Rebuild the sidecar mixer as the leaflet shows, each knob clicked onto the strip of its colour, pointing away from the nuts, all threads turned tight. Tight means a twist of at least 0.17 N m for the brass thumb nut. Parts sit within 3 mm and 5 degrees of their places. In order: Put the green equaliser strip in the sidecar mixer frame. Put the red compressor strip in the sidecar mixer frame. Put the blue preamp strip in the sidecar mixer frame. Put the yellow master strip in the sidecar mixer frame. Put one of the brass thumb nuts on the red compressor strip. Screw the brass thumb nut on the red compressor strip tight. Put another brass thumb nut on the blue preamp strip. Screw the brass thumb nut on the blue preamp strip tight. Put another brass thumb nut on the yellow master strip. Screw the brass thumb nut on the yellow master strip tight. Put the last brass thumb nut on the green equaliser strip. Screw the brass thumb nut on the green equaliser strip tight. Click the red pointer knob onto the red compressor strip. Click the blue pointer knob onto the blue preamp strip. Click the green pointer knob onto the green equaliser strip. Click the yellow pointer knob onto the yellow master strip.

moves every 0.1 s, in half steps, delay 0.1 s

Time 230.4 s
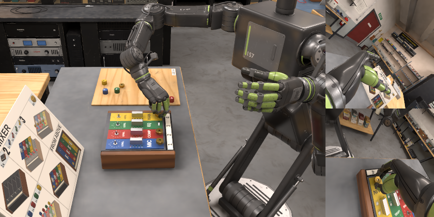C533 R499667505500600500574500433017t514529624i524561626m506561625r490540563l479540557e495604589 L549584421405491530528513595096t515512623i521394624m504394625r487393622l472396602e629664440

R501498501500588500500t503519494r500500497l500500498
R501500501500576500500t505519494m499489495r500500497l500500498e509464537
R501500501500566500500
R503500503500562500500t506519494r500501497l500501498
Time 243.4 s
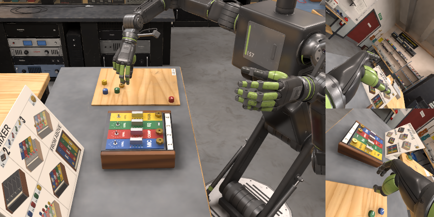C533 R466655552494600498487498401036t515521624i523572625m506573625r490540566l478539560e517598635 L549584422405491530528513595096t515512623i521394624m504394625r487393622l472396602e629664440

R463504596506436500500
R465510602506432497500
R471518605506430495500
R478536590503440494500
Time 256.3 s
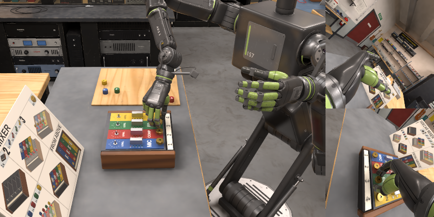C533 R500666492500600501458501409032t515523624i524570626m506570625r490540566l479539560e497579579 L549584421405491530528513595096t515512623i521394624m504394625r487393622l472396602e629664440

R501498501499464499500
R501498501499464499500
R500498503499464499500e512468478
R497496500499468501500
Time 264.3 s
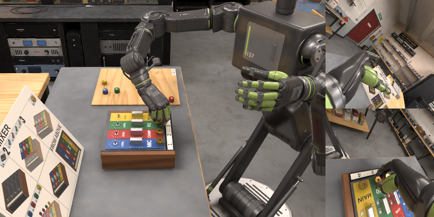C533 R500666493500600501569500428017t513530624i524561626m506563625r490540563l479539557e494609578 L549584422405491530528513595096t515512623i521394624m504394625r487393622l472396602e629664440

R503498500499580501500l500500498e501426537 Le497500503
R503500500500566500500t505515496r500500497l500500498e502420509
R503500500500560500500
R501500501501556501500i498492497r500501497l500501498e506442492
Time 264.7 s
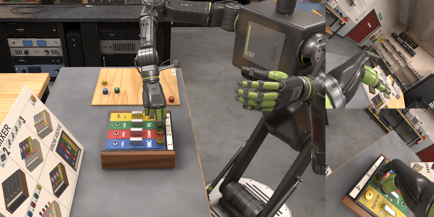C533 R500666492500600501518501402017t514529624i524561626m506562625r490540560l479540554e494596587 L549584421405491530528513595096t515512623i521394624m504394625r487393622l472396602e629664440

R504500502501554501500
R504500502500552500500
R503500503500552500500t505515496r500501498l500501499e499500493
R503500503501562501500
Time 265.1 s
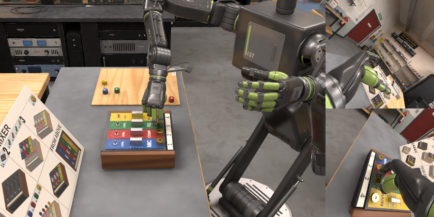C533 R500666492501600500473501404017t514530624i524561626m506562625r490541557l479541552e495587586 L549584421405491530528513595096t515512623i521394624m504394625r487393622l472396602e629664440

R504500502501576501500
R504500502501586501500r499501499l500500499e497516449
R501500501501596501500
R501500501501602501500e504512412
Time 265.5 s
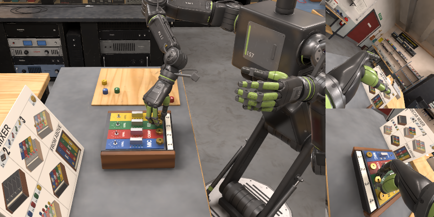C533 R500666492501600500427501431017t516530624i524562626m506562625r490542556l478542551e495590581 L549584421405491530528513595096t515512623i521394624m504394625r487393622l472396602e629664440

R501500501501604501500
R501500501501606501500e516518402
R501498501503606500500
R501498501503596500500t502509498i499494499m500497499
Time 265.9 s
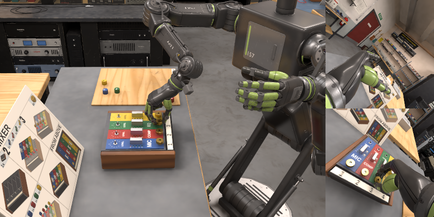C533 R500666492500600499400500503017t516530624i524561626m506562625r490542556l478541551e496593562 L549584421405491530528513595096t515512623i521394624m504394625r487393622l472396602e629664440

R501498501503572500500t500502500i500499500m500499500e517516447
R501498501503544500500t500498500i500502500m500502500e515496463
R501498501503520500500t501496500i500504500m500504500
Rt501493499i500510499m500507499r500499502l500499501
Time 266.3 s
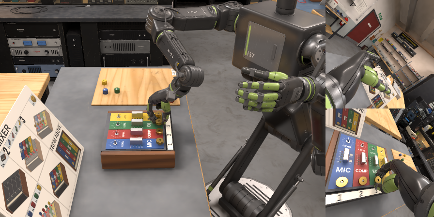C533 R500666492500600500412500548020t515528625i524563626m506564625r490542556l478541551e500596550 L549584421405491530528513595096t515512623i521394624m504394625r487393622l472396602e629664440

R503500503500500500500i500508500m500507500r500497503
Rt500498500i500505500m500504500r500499506l500499504
Rr500499504l501499503
R500498503500494500500i500499499r500500503l501499506
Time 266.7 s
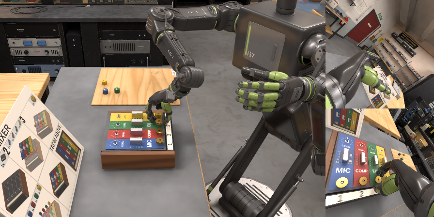C533 R500666492500600500412500548033t516523624i524571626m506570625r490540561l478540554e500596549 L549584421405491530528513595096t515512623i521394624m504394625r487393622l472396602e629664440

R500498503500478500500t499501500r500500502
R501498504499454499500r500500502l501500504
R500498506499422499500r500500502e483478556
R498498504499398499500r500500502
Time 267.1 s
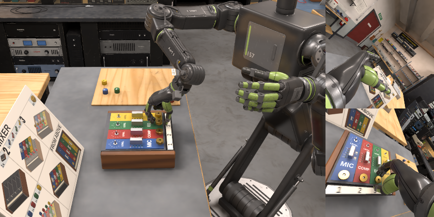C533 R500666492500600500401500515032t515523624i524570625m506570625r490540564l479539559e498593556 L549584421405491530528513595096t515512623i521394624m504394625r487393622l472396602e629664440

R501498504499390499500r500500502e481482590
R503498503497388500500r500500502e487482596
R503498500497388500500
R501498501497394500500e497490586
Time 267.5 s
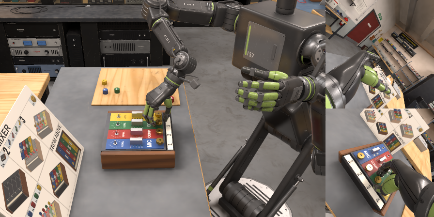C533 R500666492500600501417501444032t515523624i524570625m506570625r490540566l479539559e495590571 L549584421405491530528513595096t515512623i521394624m504394625r487393622l472396602e629664440

R501494501497410500500
R501496501499422499500e506472530
R501498501499430499500e508462509
R499496501497442500500
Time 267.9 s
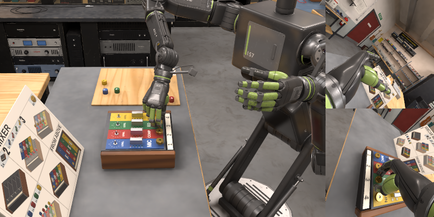C533 R500667493500600501469501405032t515523624i524570625m506570625r490540566l479539559e496586584 L549584421405491530528513595096t515512623i521394624m504394625r487393622l472396602e629664440

R497496500497452500500
R499496499499456499500e495522507
R500496500500456500500e489558518
R501498504500450500500e488584519
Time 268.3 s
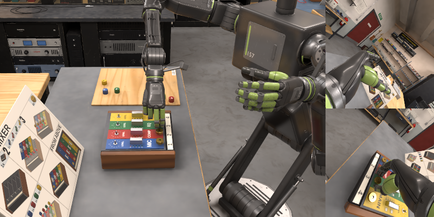C533 R500666492500600501510501400032t515523624i524570625m506570625r490540566l479539559e495587585 L549584421405491530528513595096t515512623i521394624m504394625r487393622l472396602e629664440

R500498503497436500500e491594511
R500498503497428500500e496596490 Le499502499
R501498501500420500500t500505500i500497500m500495500e499582463
R501498501499404501500
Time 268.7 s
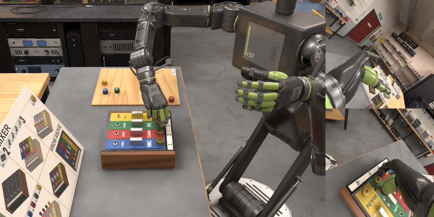C533 R500666493500600500552500414032t515524624i524570625m506570625r490540566l479539559e494603586 L549584422405491530528513595096t515512623i521394624m504394625r487393622l472396602e629664440

R501498501499392501500t500505500i500497501m500495500
R500498500499388501500t500505500i500497501m500495500
R501498501500396500500t500504500i500496500m500495500e517500393
R501496501501418501500t500499500i500494500m500501500
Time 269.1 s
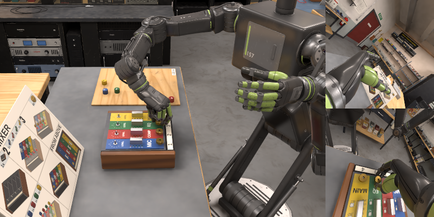C533 R500666493501600499599499486021t515529625i524565626m506564626r490540566l479539559e496611563 L549584421405491530528513595096t515512623i521394624m504394625r487393622l472396602e629664440

Ri500494500m500501500
R500498503503532503500t500503499i500499499m500498499
R501498504501586501500t500510498i499499499m500495499r500500499e482498578
R500498506500604500500t501514497i499497498m500494498r500500497l500500497
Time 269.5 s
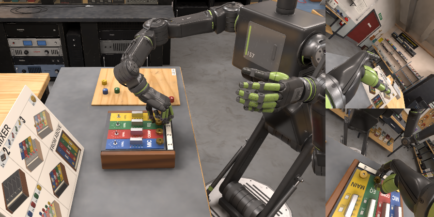C533 R500666492500600501598500482020t515528625i524563625m506563625r490540566l479539559e497611561 L550584421405490530528513595096t515512623i521394624m504394625r487393622l472396602e629664440

R500498503500604500500t503516496i499494498m500494498
R503498500500604500500t504515496i499493498m500492497r500500497e496482588
R504498502500598500500r500500497l501501498
R504498502500584500500l501501498e500456548
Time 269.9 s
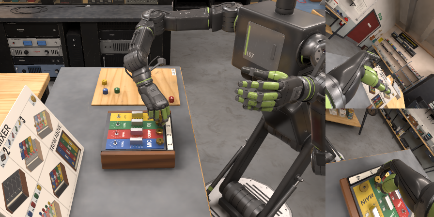C533 R500666493500600501557501418017t515530624i524563625m507563625r490540563l479540556e494608582 L549584421405491530528513595096t515512623i521394624m504394625r487393622l472396602e629664440

R504498502500572500500r500500497l501501498
R504500502499568501500r500501497l500500498
R506500500499564501500e501462501
R504498502500560500500r500501497l500500498
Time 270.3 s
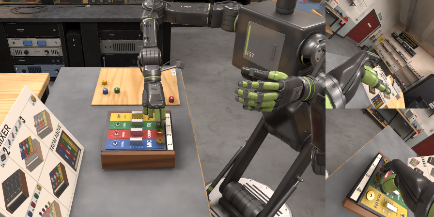C533 R500666493500600500506500400017t515530625i524563625m507562625r490540559l479541554e495600590 L549584421405491530528513595096t515512623i521394624m504394625r487393622l472396602e629664440

R504500502500560500500
R506500500501566501500
R506500500501576501500m499493497r500501499l500501499
R503500500501584501500e497512452
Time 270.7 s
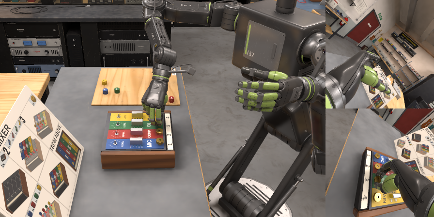C533 R500666493500600501459501409017t515530625i524563625m507563625r490541557l479541552e495597589 L549584421405491530528513595096t515512623i521394624m504394625r487393622l472396602e630664441

R503500500501594501500
R503498500501602501500r499501499
R501498499501606501500e505512404
R500500500501606501500
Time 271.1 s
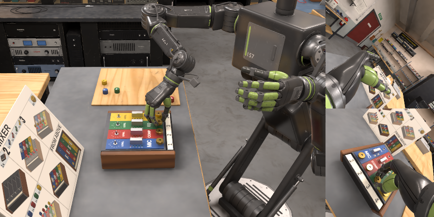C533 R500666493501600500409501459017t516530625i524563625m506562625r490542556l478542551e494601576 L549584421405491530528513595096t515512623i521394624m504394625r487393622l472396602e629664439

R500498500503606503500e519514402
R501498501503602503500t501512497i499495499m500495499e523486406
R501498501503578503500t500504499i500498499m500498499e522464426 Le502500496
R501498501501552501500t500499500i500501500m500501500e518466451
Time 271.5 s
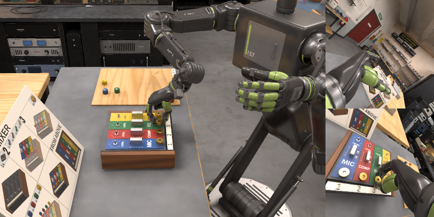C533 R500666492501600500407501537018t515530625i524563625m506563625r490542556l478542551e499599553 L549584421405491530528513595096t515512623i521394624m504394625r487393622l472396602e630664440

R500498503501528501500t501497500i500503500m500503500
Rt501495500i500505500m500505500
Rt501493500i500507500m500507500r500500503l500499502
Rt500495500i500505500m500505500r500499504l501498505
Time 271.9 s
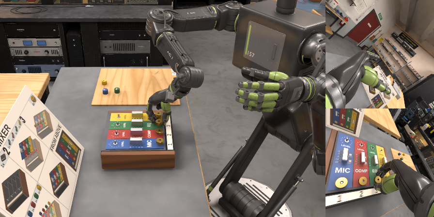C533 R500666492500600500413500549026t516526625i524567625m506567625r490542556l478542551e500597550 L549584421405491530528513595096t515512623i521394624m504394625r487393622l472396602e630664440

Rt500498500r500498507l500499504
R501496501499494501500r500500504
R501498501499478501500r500500503l500500502e497486511
R500498503499456499500r500500502
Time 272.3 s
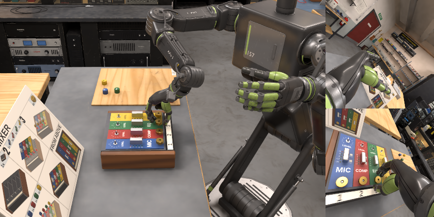C533 R500666492500600500411500545033t516523625i524571625m506571625r490541562l478540556e500597550 L549584421405491530528513595096t515512623i521394624m504394625r487393622l472396602e630664440

R498498504499426499500r500500502
R501498504499402499500r500500502l500500502e482474570
R501498504499394499500
R503498503499392499500l501500501
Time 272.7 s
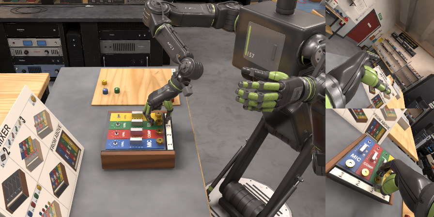C533 R500666492501600500401501486033t516523625i524571625m506571625r490541565l478540558e497592560 L549584421405491530528513595096t515512623i521394624m504394625r487393622l472396602e630664440

R501498501497390500500r500499501e491490594
R501498501497394500500l501499501
R501496501497406500500
R501498501499416499500e507470532
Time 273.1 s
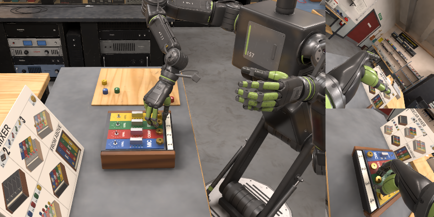C533 R500666493500600501441501419033t516523625i524571625m506571625r490540566l479539559e495590580 L549584421405491530528513595096t515512623i521394624m504394625r487393622l472396602e630664440

R501498501499428499500
R500496500496442498500e507466499
R499496501499452499500
R497496500499454501500e497516506
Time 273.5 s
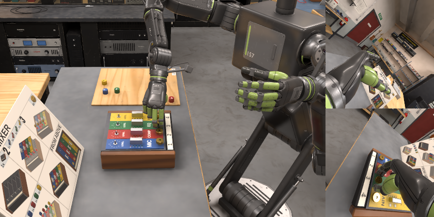C533 R500666493500600501492501400033t516523625i524571625m506571625r490540566l479539560e496582584 L549584421405491530528513595096t515512623i521394624m504394625r487393622l472396602e630664440

R500498500499452501500e489562518
R500498503500446500500e488584519
R500496503499438499500e491588505
R500498503499432499500e496586490 Le499500499
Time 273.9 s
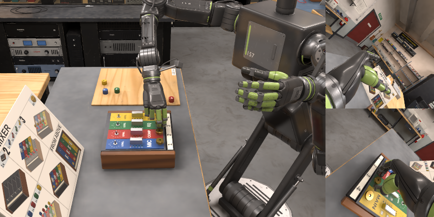C533 R500666492500600501526501403033t516523625i524571625m506571625r490540566l479539560e495593587 L549584421405491530528513595096t515512623i521394624m504394625r487393622l472396602e630664440

R503500503499420501500t499506500i500495500m500495500
R501498501499404501500
R500498500500394500500t500506500i500495500m500495500
R500498500500390500500t500505500i500495500m500495500
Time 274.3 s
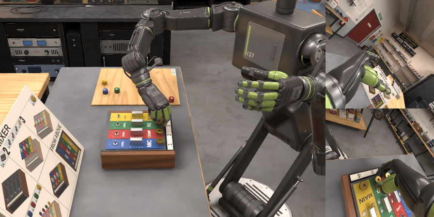C533 R500666493500600500579500439024t515528625i524566625m506566625r490540566l479539560e494607580 L549584421405491530528513595096t515512623i521394624m504394625r487393622l472396602e630664440

R501498501500402500500t500505500i500495500m500495500
R501498501500424500500t500500499i500495500m500495500e517496420
R501498501500474503500t500504498i499499499m500499499
R500498503501544504500t500511497i499497499m500498498r500500498l500500499
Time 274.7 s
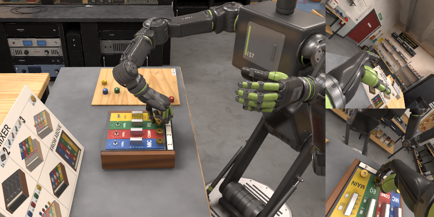C533 R500666492501600500600499497019t516528625i525562626m506562626r490540566l479539560e497609560 L549584421405491530528513595096t515512623i521394624m504394625r487393622l472396602e630664440

R501498504501590501500t500517495i499495498m500496497r500500497l501500497e483494583
R501498504500602500500t501517495i499494498m500495498
R503498503500602500500t503516496m500494498r500500497l501501497
R504498502500602500500t504515496i498494498r500500497e497474578
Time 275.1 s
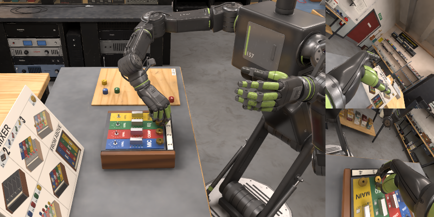C533 R500667493500600500579500438017t513531624i524563625m506563625r490540563l479539557e494608575 L549584422405491530528513595096t515512623i521394624m504394625r487393622l472396602e630664440

R506498500500594500500l500500498
R504498499500576500500r500500497l500500498e502454536
R503498500500564500500
R503498500500562500500r500501497l500501498
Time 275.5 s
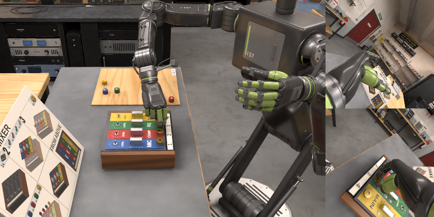C533 R500666493500600501526501403017t514531624i523563625m506563625r490540560l479540554e494601588 L549584422405491530528514595096t515512623i521394624m504394625r487393622l472396602e630664440

R506498500500560503500e503458497
R506498500501558501500
R506500500500556500500t504515496r500501498l500501498
R503500500501562501500
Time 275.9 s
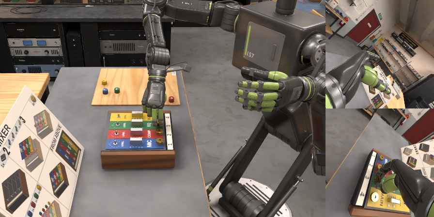C533 R500666493501600500476501403017t514531624i523563625m506563625r490541558l478541552e495593588 L549584421405491530528513595096t515512623i521394624m504394625r487393622l472396602e630664440

R503498500501574501500
R503500500501586501500i499493498r500502499e495514456
R501500499501594501500
R501498499503600503500e502510412
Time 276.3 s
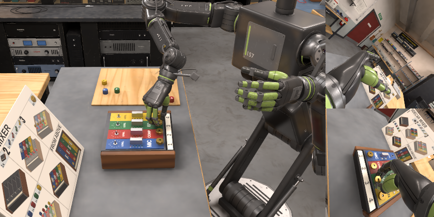C533 R500666493501600500430501428017t515531624i524563625m506563625r490542556l478541551e494596583 L549584422405491530528513595096t515512623i521394624m504394625r487393622l472396602e630664440

R501498499503604503500
R500498500503604503500e514516402
R500498500503604503500
R500498500503600503500t502511497i499495499m500496499e524500411
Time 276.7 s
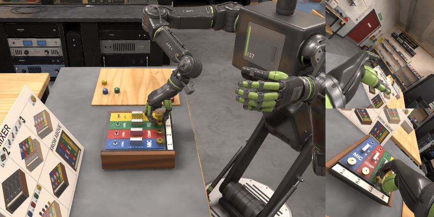C533 R500666493501600500400501498017t515531625i524563625m506562625r490543556l478541551e496599565 L549584421405491530528513595096t515512623i521394624m504394625r487393622l472396602e629664439

R500498500501578501500t501504499i500498500m500499500e523474430
R499498501501552501500t500499500i500501500m500501500e518476454
R500498503501526501500t501497500i500503500m500503500
Rt501495500i500506500m500505500
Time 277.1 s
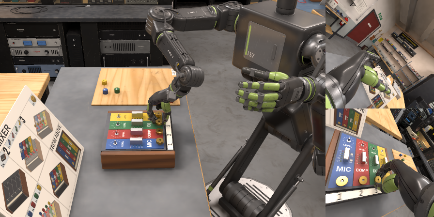C533 R500666492500600500412500547020t514529625i524564625m506564625r490543556l478541551e500597551 L549584421405491530528513595096t515512623i521394624m504394625r487393622l472396602e630664440

Rt501493500i500508500m500507500r500498504l500499504
Rt500495500i500504500m500505500r500499504l500499503
R501496501500500500500t500498500m500502500r500498507l501498506
R501498501500494500500l500500503
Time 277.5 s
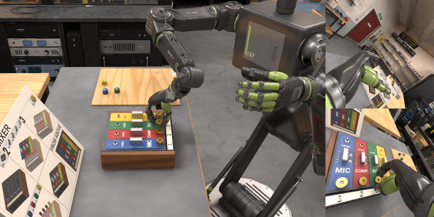C533 R500666492500600500412500548033t515523625i524571625m506571625r490542559l478540554e500597550 L549584421405491530528513595096t515512623i521394624m504394625r487393622l472396602e630664440

R500498503500478500500r500500503l500500503
R500498503500454500500r500500502l500500502
R501498504499422499500r500500502e485476552
R501500504499400499500
